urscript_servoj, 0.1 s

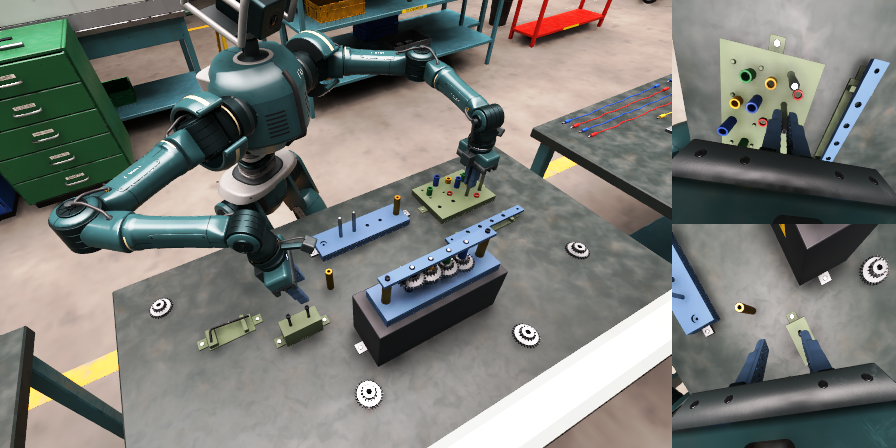R joints 119 90 -120 121 -86 70 -15, 389 -353 129, 24 23 -94, 71 -71 0, 46. L joints 88 32 -95 67 -90 85 -86, 576 222 76, -1 2 -100, 86 -52 -2, 9. Torso joints 414. Base. Camera 722 -667 779, -41 56 -72, 84 54 -6
servoj([2.0779, 1.5638, -2.0958, 2.1041, -1.4923, 1.2232, -0.2617]) # right
rq_move(148) # right
servoj([1.5286, 0.5557, -1.6507, 1.1747, -1.5734, 1.4795, -1.4936]) # left
rq_move(235) # left
set_torso([0.414])
set_base([0.000, 0.000, 0.0000])

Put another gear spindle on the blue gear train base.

servoj([1.5903, 0.5652, -1.6408, 1.2257, -1.5437, 1.5358, -1.4552]) # left
rq_move(255) # left
